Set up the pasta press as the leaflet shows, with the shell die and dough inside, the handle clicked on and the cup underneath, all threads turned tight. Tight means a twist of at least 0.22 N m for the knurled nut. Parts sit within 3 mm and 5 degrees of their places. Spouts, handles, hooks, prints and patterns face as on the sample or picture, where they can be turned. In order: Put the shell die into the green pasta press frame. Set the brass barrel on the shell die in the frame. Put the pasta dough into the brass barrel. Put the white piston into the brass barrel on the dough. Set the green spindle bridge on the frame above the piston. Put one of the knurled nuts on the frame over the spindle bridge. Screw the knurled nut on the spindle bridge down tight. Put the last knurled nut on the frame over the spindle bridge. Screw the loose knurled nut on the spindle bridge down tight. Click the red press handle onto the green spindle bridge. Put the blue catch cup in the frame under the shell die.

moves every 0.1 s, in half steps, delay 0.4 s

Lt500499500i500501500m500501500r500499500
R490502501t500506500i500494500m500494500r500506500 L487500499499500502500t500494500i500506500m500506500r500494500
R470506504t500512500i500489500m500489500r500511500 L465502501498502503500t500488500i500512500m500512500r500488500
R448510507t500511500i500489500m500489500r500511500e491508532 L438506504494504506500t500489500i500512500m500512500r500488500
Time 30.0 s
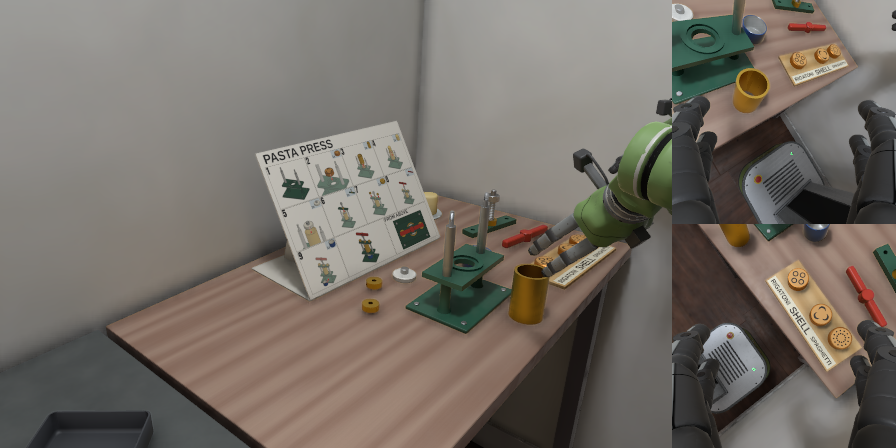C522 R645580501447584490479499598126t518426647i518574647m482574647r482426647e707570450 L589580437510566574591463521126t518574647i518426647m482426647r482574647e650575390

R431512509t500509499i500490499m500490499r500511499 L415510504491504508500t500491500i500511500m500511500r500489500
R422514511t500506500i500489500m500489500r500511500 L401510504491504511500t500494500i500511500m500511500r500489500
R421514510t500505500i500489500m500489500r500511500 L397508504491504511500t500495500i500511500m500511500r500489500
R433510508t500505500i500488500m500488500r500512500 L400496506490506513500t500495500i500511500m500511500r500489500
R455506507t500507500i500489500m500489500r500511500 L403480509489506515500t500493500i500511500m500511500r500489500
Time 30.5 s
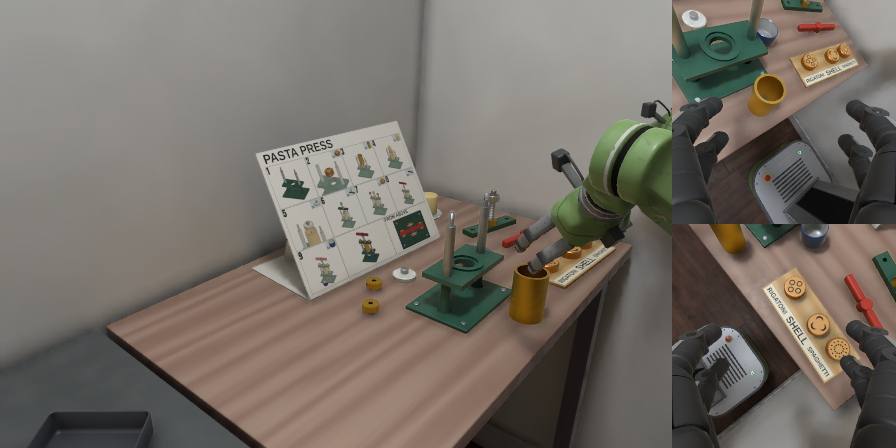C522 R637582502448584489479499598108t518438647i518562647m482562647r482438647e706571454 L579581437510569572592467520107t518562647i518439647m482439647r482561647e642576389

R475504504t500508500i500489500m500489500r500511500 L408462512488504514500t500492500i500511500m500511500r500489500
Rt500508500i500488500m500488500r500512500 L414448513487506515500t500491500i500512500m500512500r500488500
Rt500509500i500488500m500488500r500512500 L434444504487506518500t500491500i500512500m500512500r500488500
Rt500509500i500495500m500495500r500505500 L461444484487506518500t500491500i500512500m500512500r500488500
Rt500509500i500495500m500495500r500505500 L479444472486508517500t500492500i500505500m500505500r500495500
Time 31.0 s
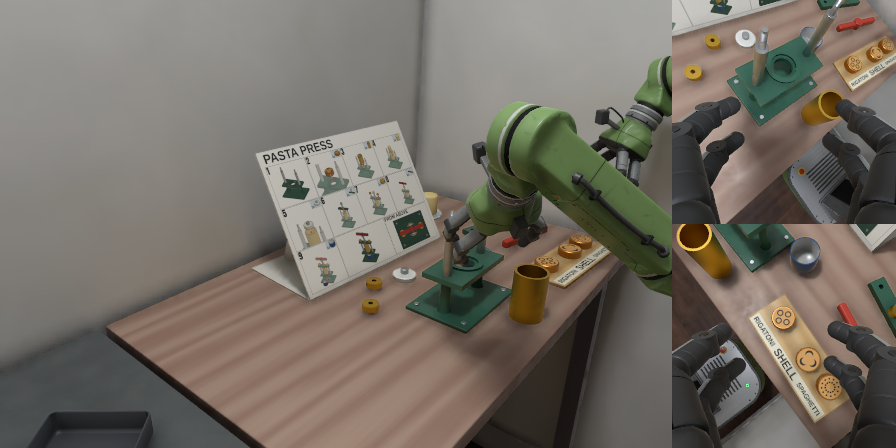C522 R619585505448585489479499598082t518448647i518545647m482545647r482455647e698573465 L551580440506576565596478516081t518552647i518455647m482455647r482545647e615574392

Rt500511500 L494452469487506515500t500489500i500505500m500505500r500495500
Rt500507499i500487497m500487497r500513497 L502464471489506515500t500488500
Rt500501500i500498500m500498500r500502500 L504480481t500492499i500514497m500514497r500486497
Rt500502500i500499500m500499500r500501500 Lt500498500i500502500m500502500r500498500
Ri500505501m500505501r500495501 L501498498t500498500i500499500m500499500r500501500
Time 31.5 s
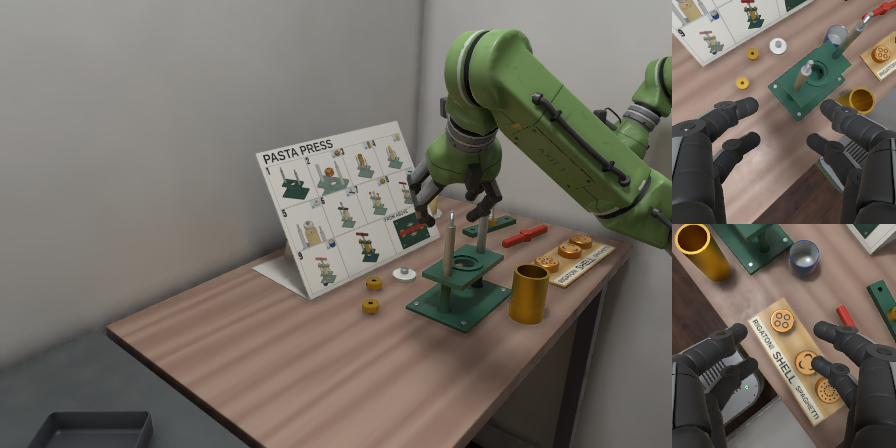C522 R619586505447584490479499598056t518462647i518534647m482534647r482467647e698573465 L537566437499584554599494511053t518538647i518469647m482469647r482531647e601558394

hold
Ri500502500m500502500
L503498499
L503498499499500502500
R503498499
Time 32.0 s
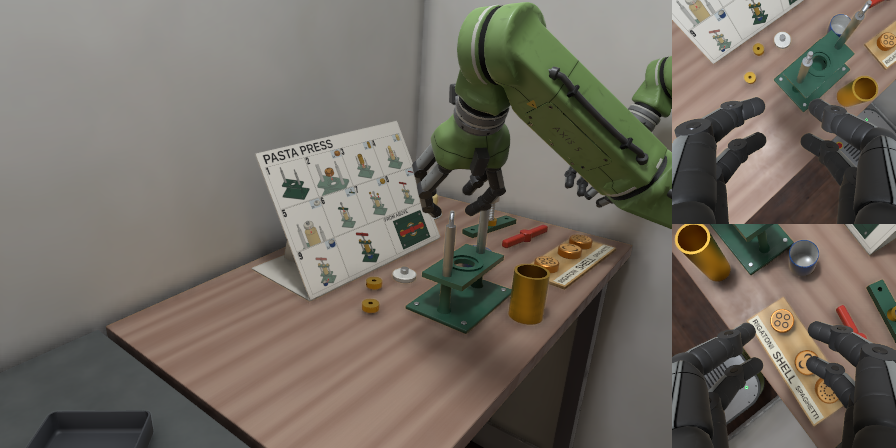C522 R619586505447584490479499598046t518468647i518530646m482530646r482470646e698573465 L537563434496586552600500509038t518528647i518474646m482474646r482526646e604552393

R504498500
hold
R503498499
hold
hold
B501503500
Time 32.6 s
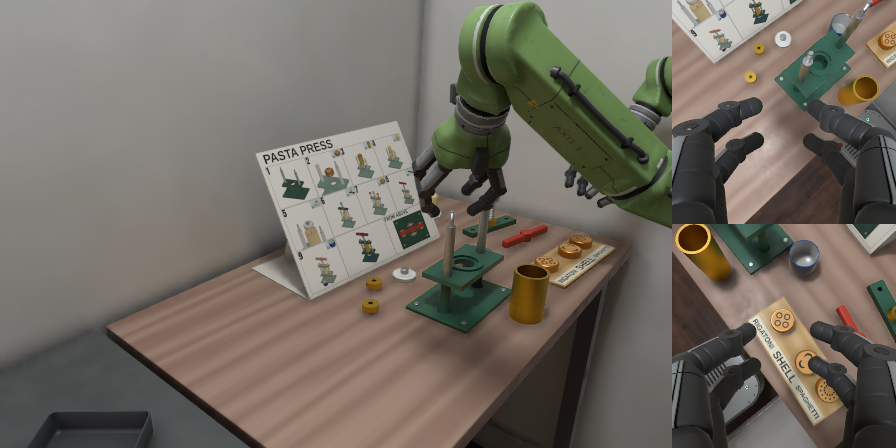C522 R619585505447584490479499598047t518468647i518531646m482531646r482469646e698573465 L537563434495586551600500509038t518527647i518473646m482473646r482527646e604552394

B505513500
B509528500
B513540500
B515545500
B515542500
B511533500
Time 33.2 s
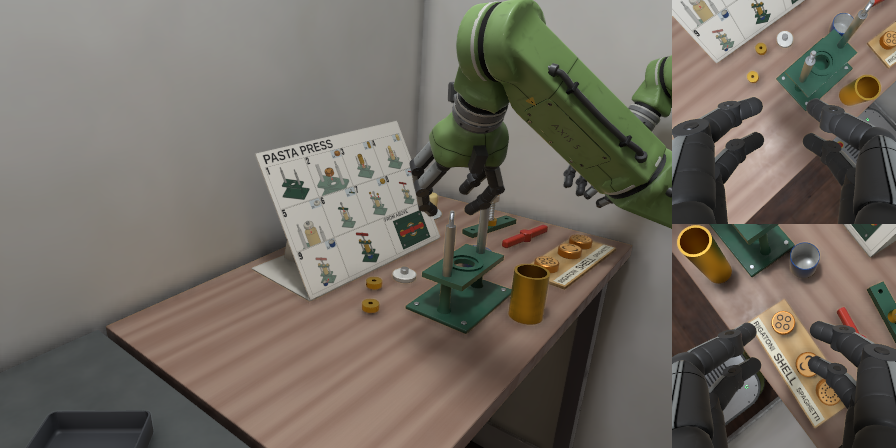C522 R617585504447584489479499598047t518468647i518531646m482531646r482469646e696573464 L535562433494586551600501509038t518527647i518473646m482473646r482527646e602552392

B506518500
hold
hold
hold
hold
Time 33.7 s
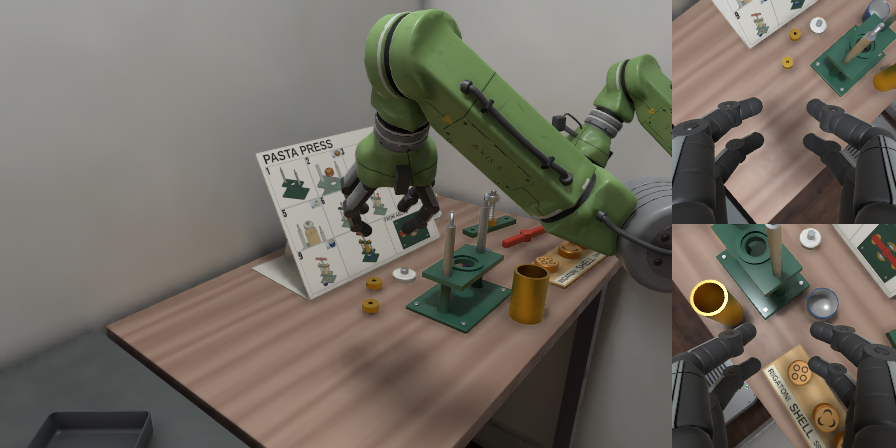C522 R594585491448585490479499598047t518468647i518531646m482531646r482469646e676573453 L512564420496586552600499509038t518527647i518473646m482473646r482527646e582552382

hold
hold
hold
hold
hold
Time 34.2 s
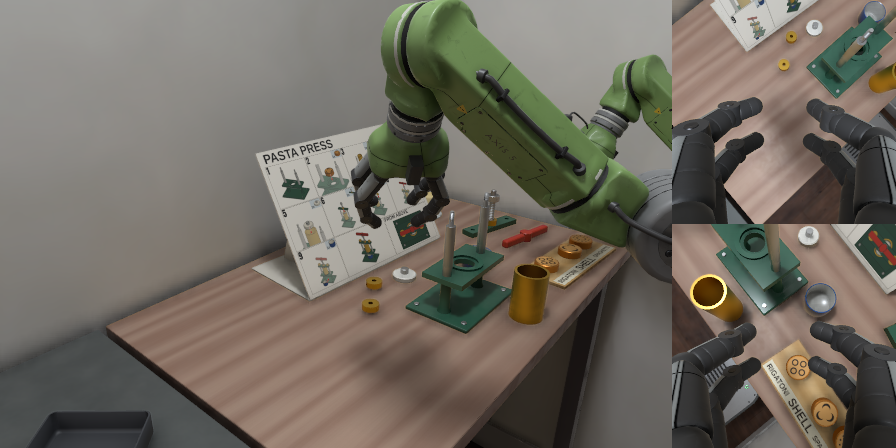C522 R597585493447584489479499598047t518468647i518531646m482531646r482469646e675573453 L516562422495586551600501509038t518527647i518473646m482473646r482527646e581552381

hold
R511510509503496495500
R520520521505492487500
R532530532507488479500
R540538539510486474500
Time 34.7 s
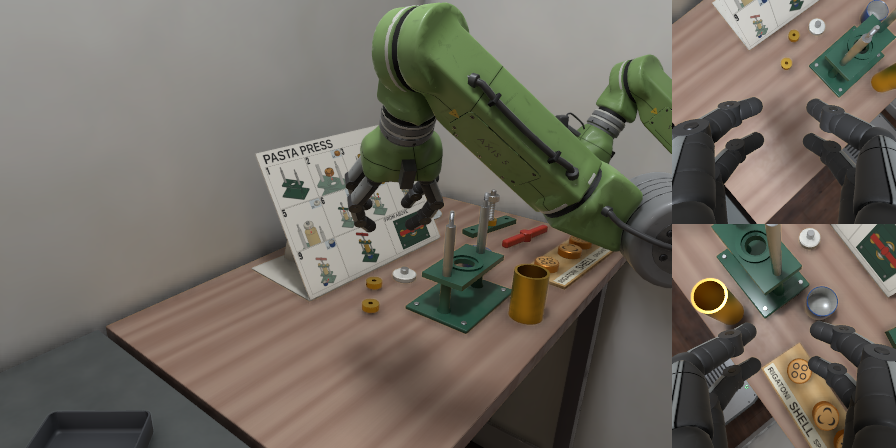C522 R596585493447584490479499598047t518468647i518531646m482531646r482469646e675573452 L514563421495586551600500509038t518527647i518473646m482473646r482527646e581552381

R546544545511484472500
R548544546511482472500
R548544546511484472500e489488515 Le500502500
R546544545512484470500e491486511 Le500504500
R544544541511484472500
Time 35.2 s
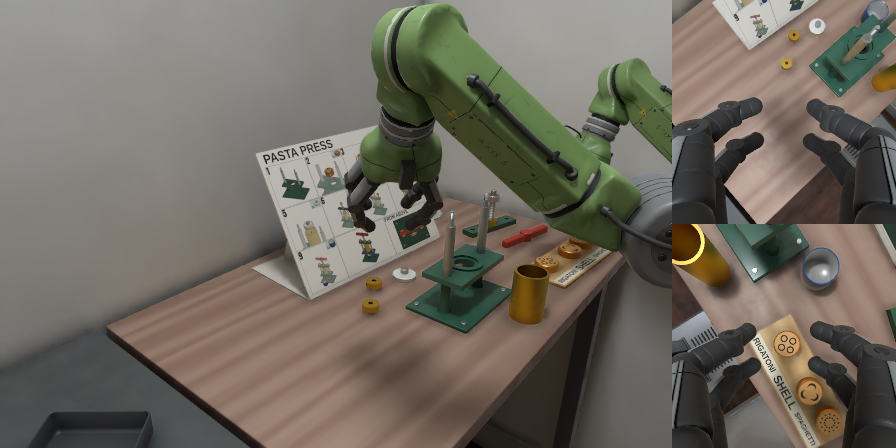C522 R604593501463593491469497595047t518468647i518531646m482531646r482469646e673572455 L514563421495586551600500509038t518527647i518473646m482473646r482527646e581552381

R543542538510486474500
R533532530510488478500
R524522523508492486500
R513510510504496493500
hold
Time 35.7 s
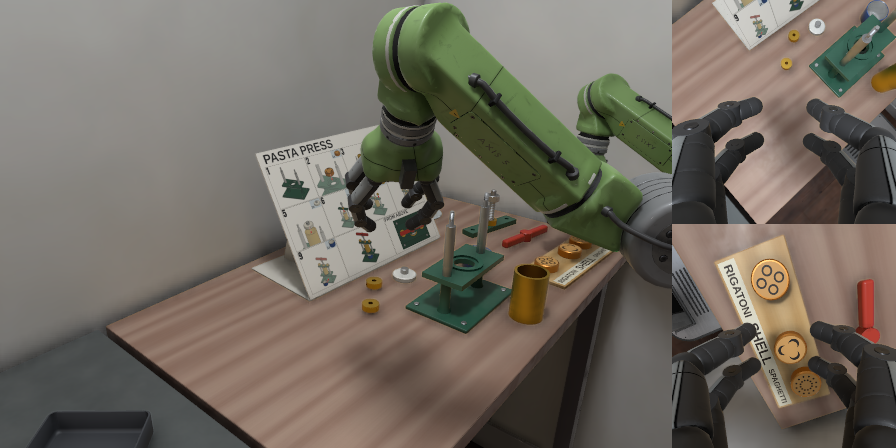C522 R617606513490599496454499589047t518468647i518531646m482531646r482469646e670570459 L514563421495586551600500509038t518527647i518473646m482473646r482527646e581552381

R501498498
hold
hold
hold
hold
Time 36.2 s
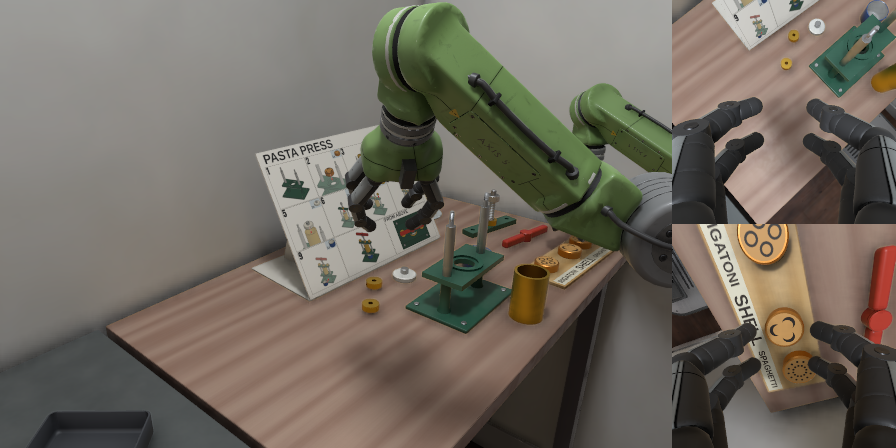C522 R622610517500600500449500586047t518468647i518531646m482531646r482469646e669571461 L514563421495586551600500509038t518527647i518473646m482473646r482527646e581552381

R500500500
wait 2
R501498498
hold
R501508498
R501526498
R501534498
R503536499
R503532499
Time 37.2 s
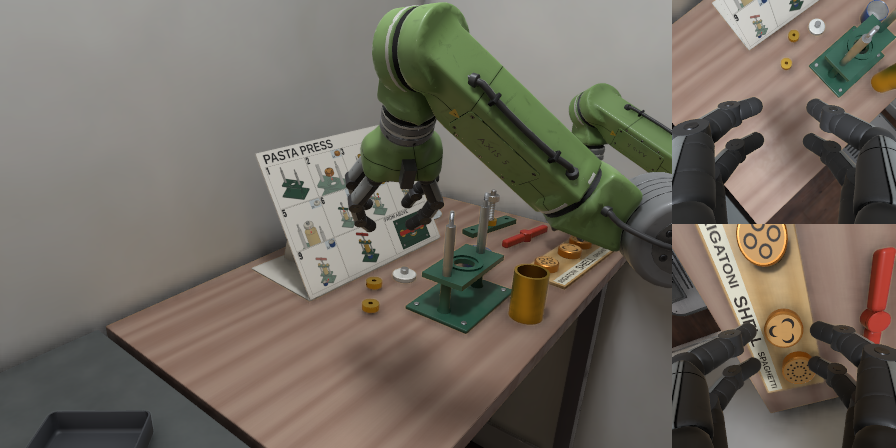C522 R621610517500600500449500586047t518468647i518531646m482531646r482469646e669571461 L514563421495586551600500509038t518527647i518473646m482473646r482527646e581552381

R503526499
R503518499
hold
hold
hold
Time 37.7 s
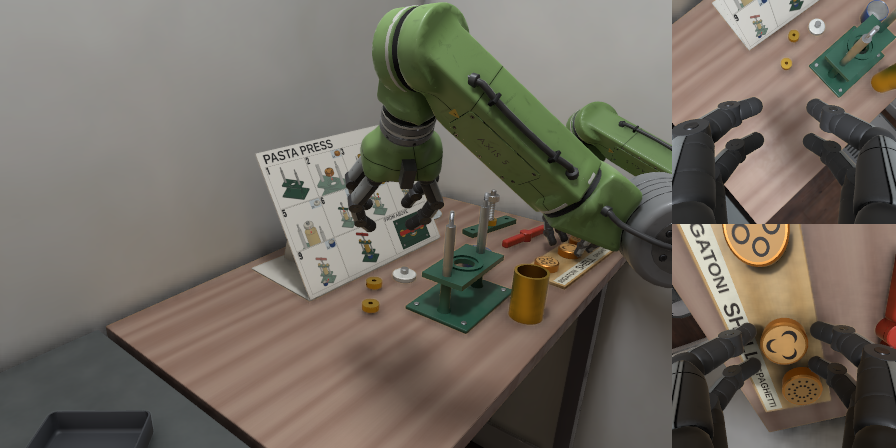C522 R621619517500600500449500586047t518468647i518531646m482531646r482469646e670574460 L514563421495586551600500509038t518527647i518473646m482473646r482527646e581552381

Rt500505500i500495500m500495500r500505500
hold
Rt500505500
Rt500505500i500495500m500495500r500505500
Rt500505500i500496500m500496500r500505500
Rt500505500i500496500m500496500
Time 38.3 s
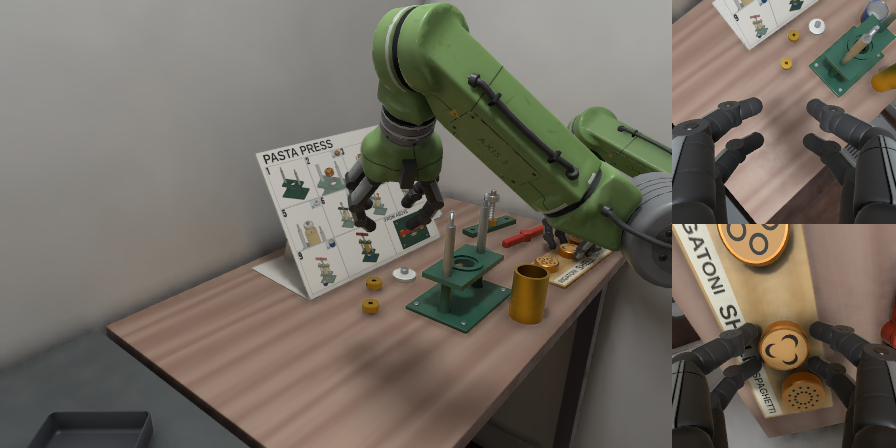C522 R621621517500600500449500586042t518471647i518529646m482529646r482471646e670574459 L514563421495586551600500509038t518527647i518473646m482473646r482527646e581552381

Rt500505500i500495500m500496500r500505500
Rt500499500i500501500m500495500r500505500
Rt500504499i500495499m500495499r500505499
Rt500511496i500485495m500486495r500513495
Rt500514495i500481493m500483493r500517493
hold
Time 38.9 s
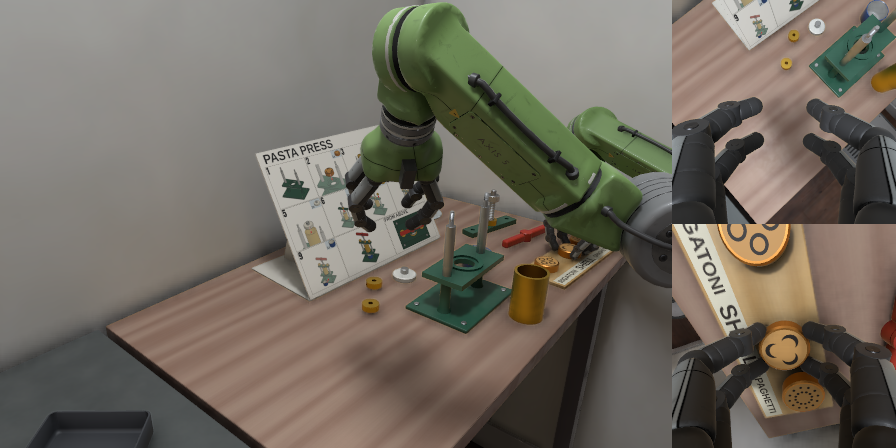C522 R621621517500600500449500586029t518478647i518523647m482523647r482478647e670574459 L514563421495586551600500509038t518527647i518473646m482473646r482527646e581552381

R500494500m500484495
R500486500m500485495r500515495
R501474498i500483494
R501460498
R501454498
R503458499t499513495i500481493m500483494r500517494
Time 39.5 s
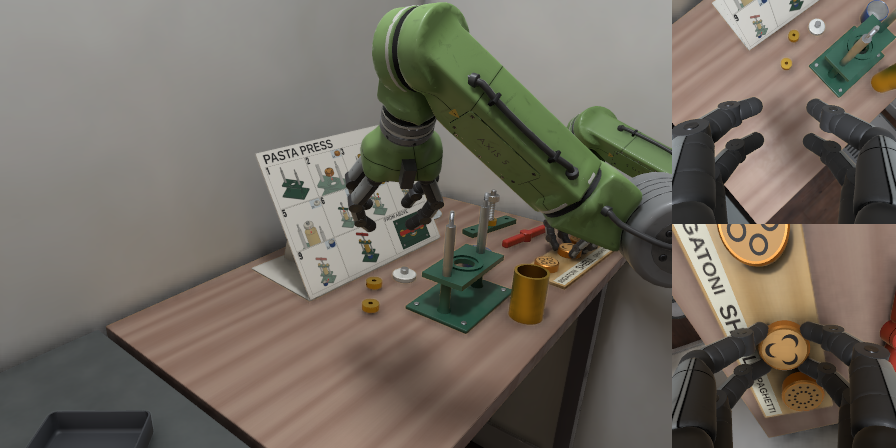C522 R621621517500600500449500586026t519480646i518522646m482521646r482480646e670574459 L514563421495586551600500509038t518527647i518473646m482473646r482527646e581552381

R502470501t499515494i500478492m500480492r500520492
Rt499517493i500476490m500478491r500522491
hold
hold
hold
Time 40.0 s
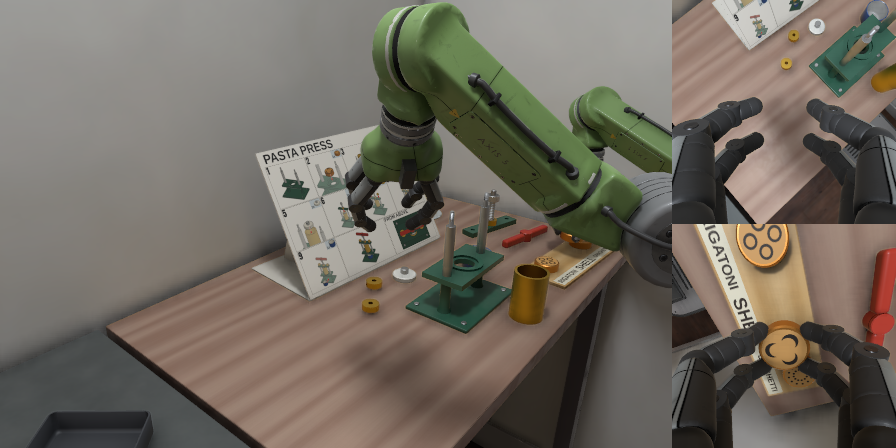C522 R621611517500600500449500586026t519480646i518522646m482520646r482480646e669572460 L514563421495586551600500509038t518527647i518473646m482473646r482527646e581552381

R493476496 L502498522
R483454493 L500498548
R464442486 L497500570
R444436477500502500500 L498500581
R433430476500504500500e481472510 L499498571e483504530
R431428475500504500500 L500498548
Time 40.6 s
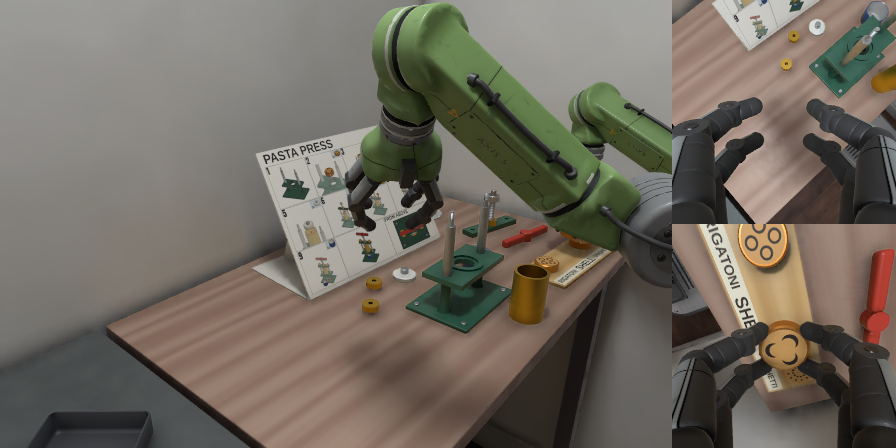C522 R620608517500600500449500586026t519480646i518522646m482520646r482481646e668570461 L514563423495586551600500509038t518527647i518473646m482473646r482527646e580552382

R431426472498504499500 L502496524
R432426470
R431426472500502500500
R428428473500504500500
R425436469
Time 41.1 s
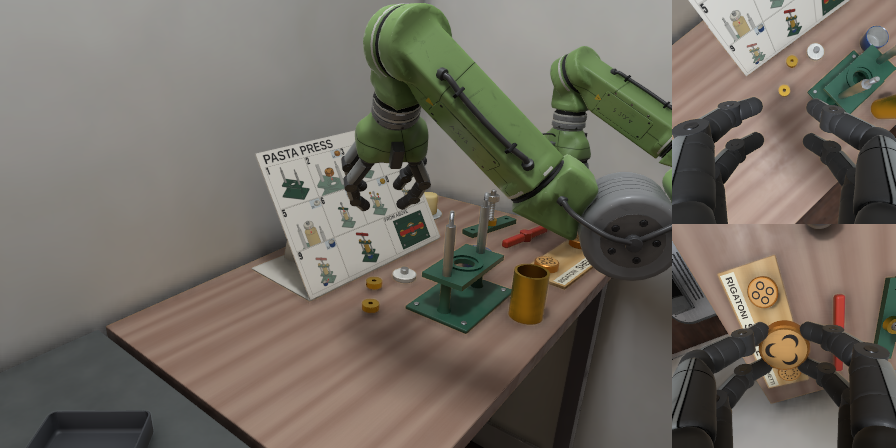C522 R605591512500600501451499587026t519480646i518522646m482520646r482481646e660557465 L513563442495586551600500509038t518527647i518473646m482473646r482527646e575554389

R425446462501504503500
R424462452501504503500
R422478442499504502500
R424492436499504502500
R423498433501504503500
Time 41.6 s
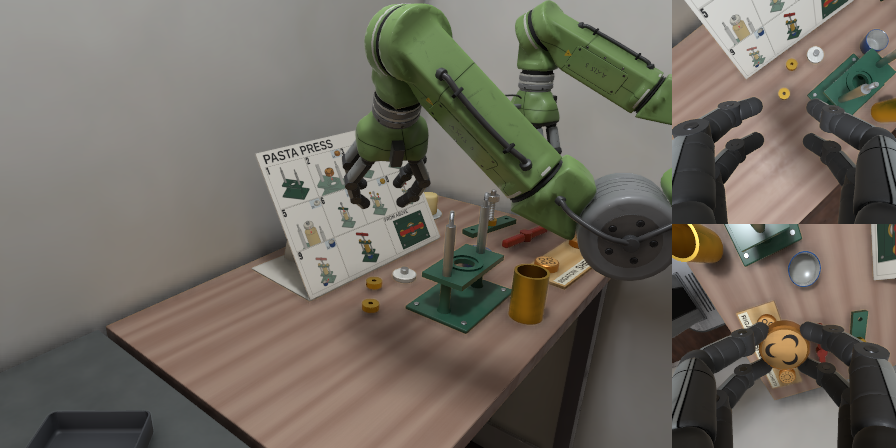C522 R585572504501600500454500589026t519480646i518522646m482520646r482481646e647537468 L513563442495586551600500509038t518527647i518473646m482473646r482527646e575555390

R425502434501504503500
R428508436499506502500
R448532441499506502500
R473558450501506503500
R501574466501508503500
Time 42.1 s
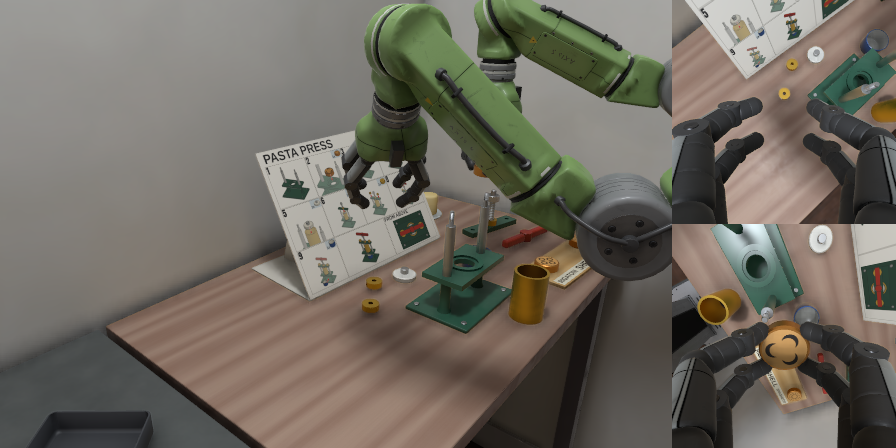C522 R563567488501600500458500591026t519480646i518522646m482520646r482481646e632529465 L513563442495586551600500509038t518527647i518473646m482473646r482527646e575555390

R522578482499508502500
R527580490
R523580492500504500500
R514566496
R505548498
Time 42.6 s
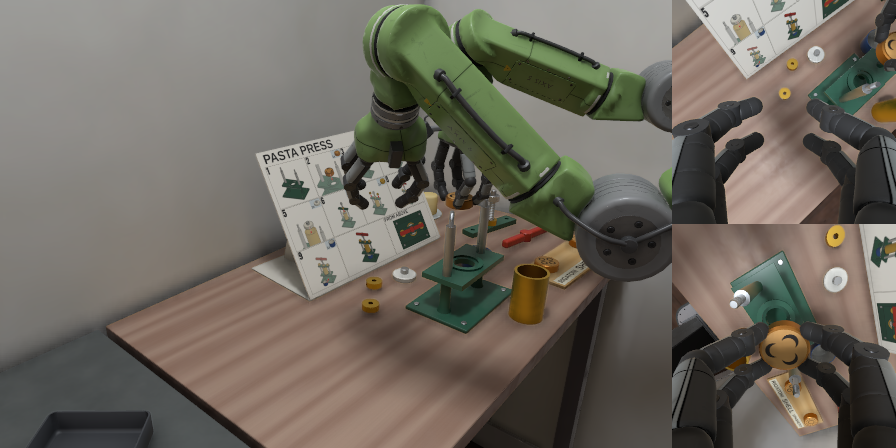C522 R550579474501600501463500593026t519480646i518522646m482520646r482481646e624533460 L513563442495586551600500509038t518527647i518473646m482473646r482527646e575555390

R503524499
hold
hold
hold
Rt499516494i501476490m501478491r501521491
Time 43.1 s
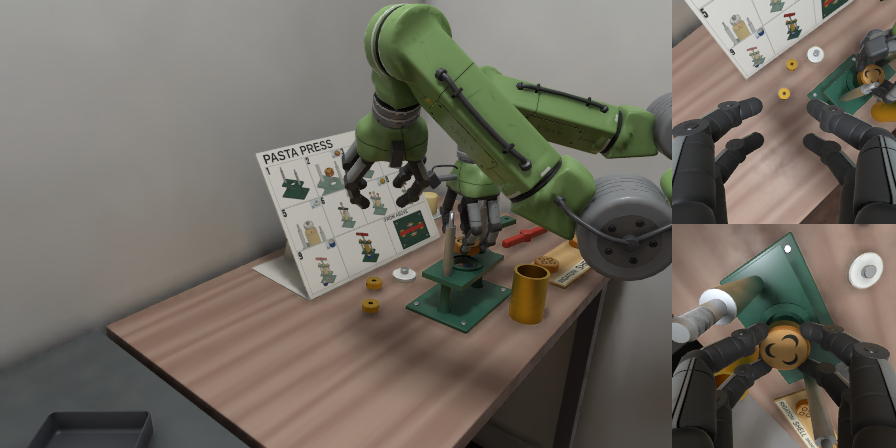C522 R554598472501600500466500594026t519480646i518522646m482520646r482481646e629544458 L513563442495586551600500509038t518527647i518473646m482473646r482527646e575555390

Ri501476490m501478491r501521491
R502496501i501476490m501478491r501521491
Ri501476490m501478491r501521491 L504496500
Ri501476490m501478491r501521491 L505496498
Ri501476490m501478491r501521491
Ri501476490m501478491r501521491
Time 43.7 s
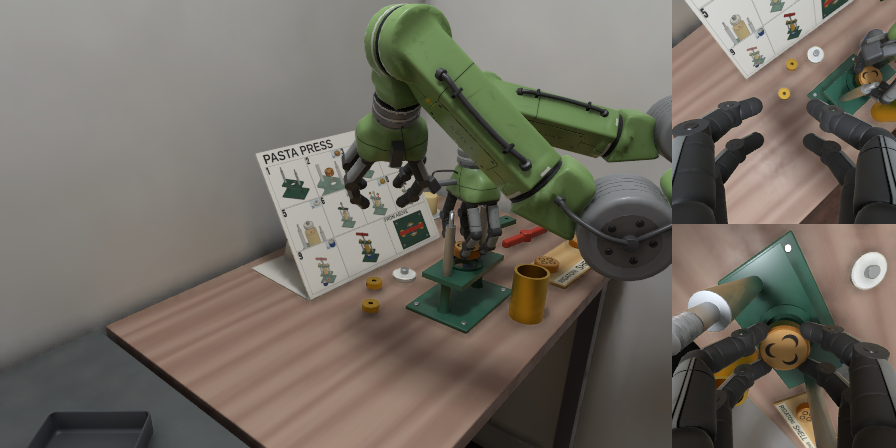C522 R554599472501600500466500594026t519480646i518522646m482520646r482481646e630545458 L513563442495586551600500509038t518527647i518473646m482473646r482527646e575555390

Ri501476490m501478491r501521491
R503502499499500502500i501476490m501478491r501521491e500514500
R502510501i502476490m502478491r502521491e502520501
R503514502499500502500i502476490m502478491r502521491e502514501
R502514501i502476490m502478491r502521491e502506501
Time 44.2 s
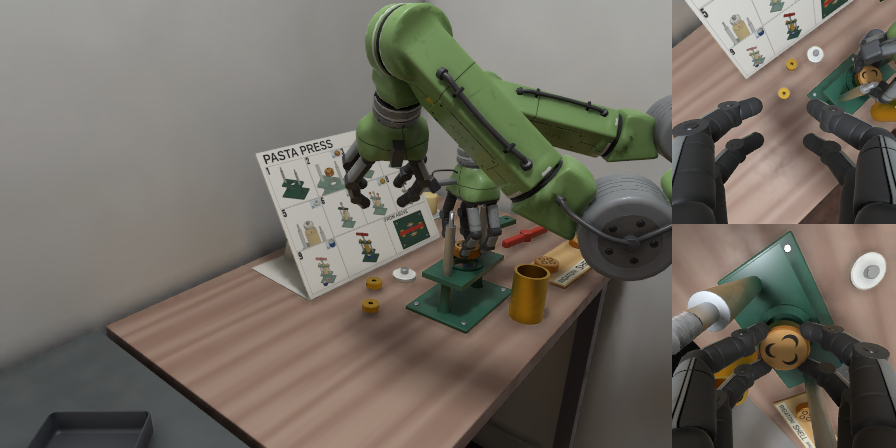C522 R554599472501600500466500594026t519480646i518522646m482520646r482481646e630544458 L513563442495586551600500509038t518527647i518473646m482473646r482527646e575555390

R504512500i502476490m502478491r502521491e500502500
R503504499i502476490m502478491r502521491
Ri502476490m502478491r502521491
Ri502476490m502478491r502521491
Ri502476490m502478491r502521491
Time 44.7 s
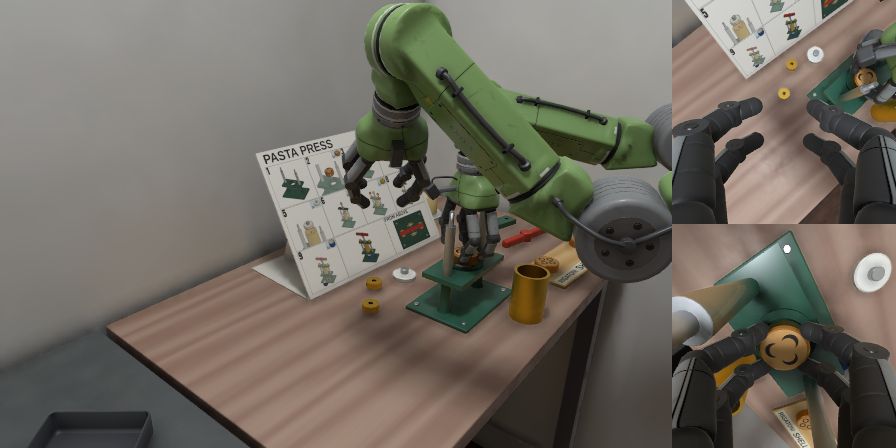C522 R554602472500600500466500594026t519480646i518522646m482520646r482481646e630548459 L513563442495586551600500509038t518527647i518473646m482473646r482527646e575555390

Rt499508497i501487496m501489496r501511496
Rt500499500i500499500m500499500r500501500
Ri500501500m500501500r500499500
Rt500499500i500502500m500502500r500499500
Rt500499500i500502500m500502500r500499500
Rt500498500i500502500m500502500r500498500
Rt500493500i500506500m500506500r500493500
Rr500493500
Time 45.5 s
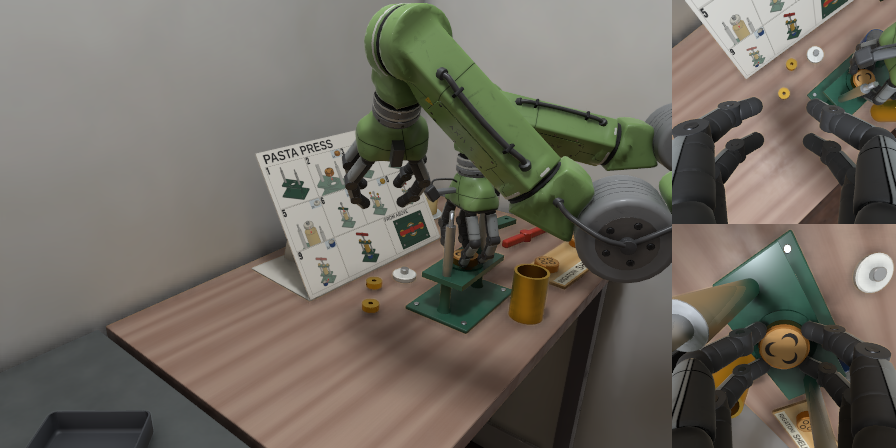C522 R554603472500600500466500594030t519478646i518524646m482522646r482479646e630548459 L513563442495586551600500509038t518527647i518473646m482473646r482527646e575555390

Rt499496500i500503500m500505500
hold
hold
hold
R503476499
R504448500500500504500t500497500i500503500m500503500r500497500
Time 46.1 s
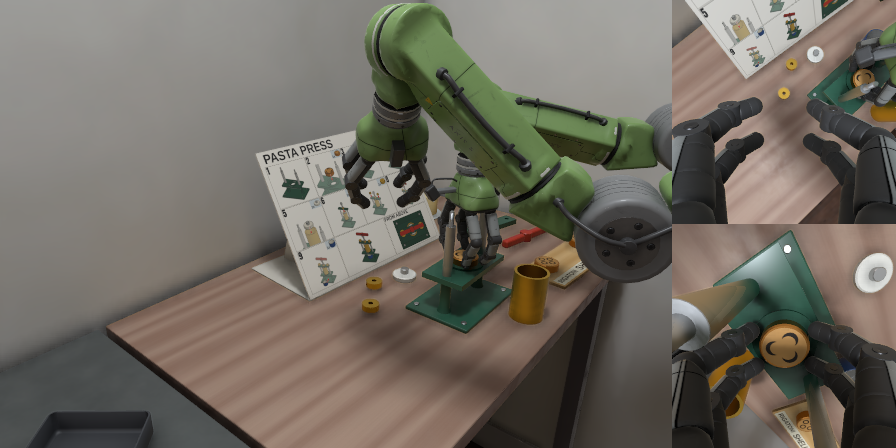C522 R554603472500600500466500594043t519471646i518530646m482529646r482471646e630548458 L513563442495586551600500509038t518527647i518473646m482473646r482527646e575555390

R505426498495500513500t500491500i500509500m500509500r500491500
R506416497492500523500t500488500i500511500m500512500r500488500
R509422492490500529500i500509500
R515438481488502533500
R526450458486502533500
R537460438486500533500
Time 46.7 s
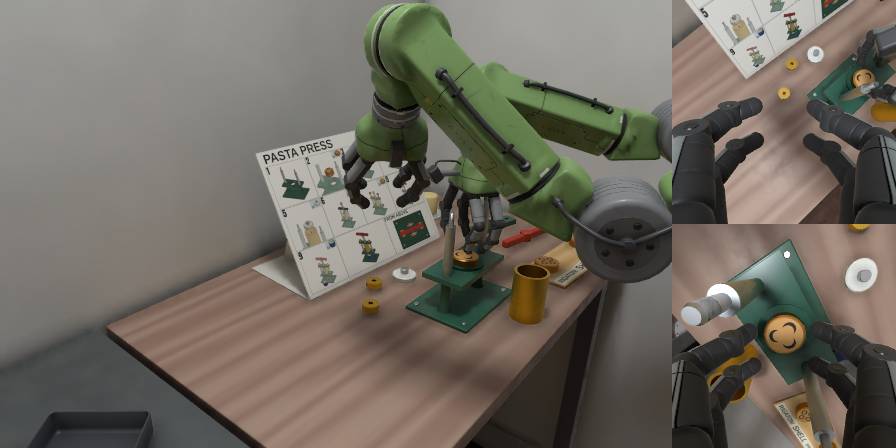C522 R554593472495600498466500594049t518467646i518532646m482532646r482468646e632545459 L513563442495586551600500509038t518527647i518473646m482473646r482527646e575555390

R549476434487500534500e594548475 Le499498502
R559496444487500534500
R571526476486500533500
R577552509487500532500
R576568525488500530500
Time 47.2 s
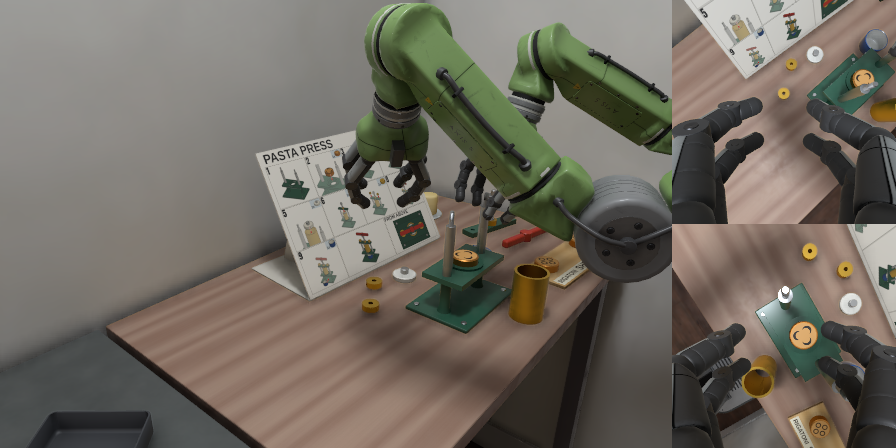C522 R558576463465593488467500594066t518458646i518541646m482541646r482459646e650549456 L513563442495586551600500509038t518527647i518473646m482473646r482527646e575555390

R568574527491500525500
R541568517496502516500
R516554504
R504530500500500500500
hold
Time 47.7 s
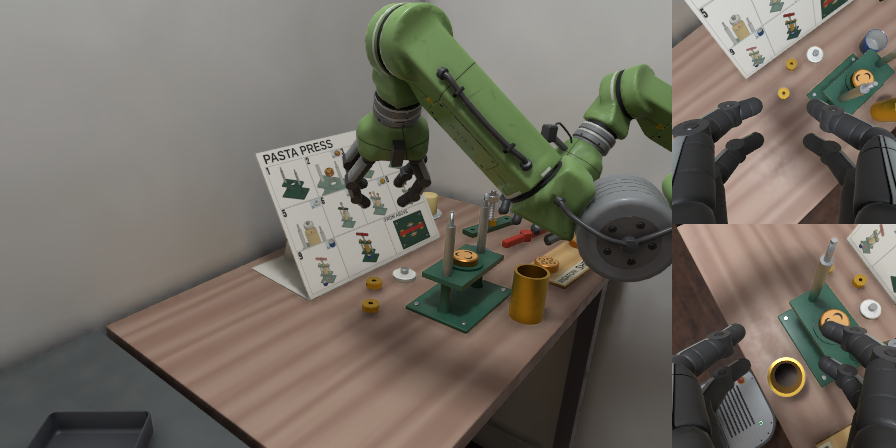C522 R576584458438575479468500595067t518458646i518541646m482542646r482459646e683563448 L513563442495586551600500509038t518527647i518473646m482473646r482527646e575555390

hold
hold
R504522498
R502546497
R501556498
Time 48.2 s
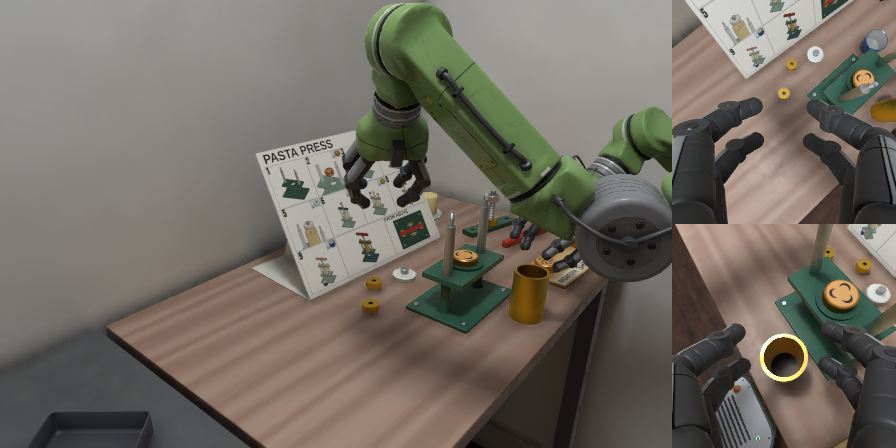C522 R581595460433570478468500595067t518458646i518541646m482542646r482459646e692565443 L513563442495586551600500509038t518527647i518473646m482473646r482527646e575555390

R502554501
R502544501
R503530499
R503516499
hold
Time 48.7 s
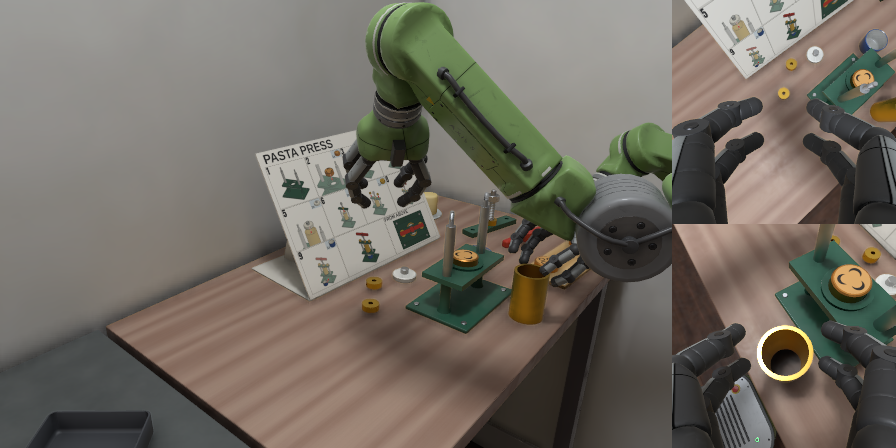C522 R581603460433571477468500595067t518458646i518541646m482542646r482459646e693567443 L514563442495586551600500509038t518527647i518473646m482473646r482527646e575555390

hold
hold
Rt500505500i500495500m500495500r500505500
hold
Rt500505500i500495500m500495500r500505500
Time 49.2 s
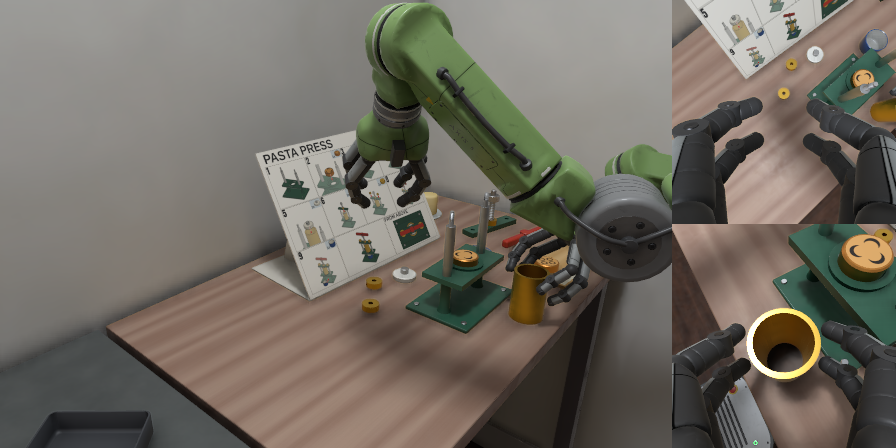C522 R581611460433571478468500595067t518458646i518541646m482542646r482459646e694568443 L513563442495586551600500509038t518527647i518473646m482473646r482527646e575555390

Rt500505500i500495500m500495500r500505500
Rt500505500i500495500m500495500r500505500
Rt500505500i500495500m500495500r500505500
Rt501500500i500495500m500495500r500505500
Rt500499500i500501500m500499500r500505500
Rt500515497i500480495m500481496r500519496
